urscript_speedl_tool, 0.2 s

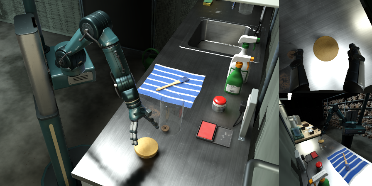R 25 825 773, 34 87 -36, -72 0 -69, 106, tips 0 -64 122, 10 63 123, -10 63 123. Camera 918, 0 62 78, 100 0 0

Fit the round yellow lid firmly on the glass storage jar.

speedl(in_tool([-0.043, 0.008, 0.078, -0.01, 0.02, 0.04]), a=5)
rq_move(0)
set_thumb([0.000, 0.000, 0.000])
set_index([0.000, 0.000, 0.000])
set_middle([0.000, 0.000, 0.000])
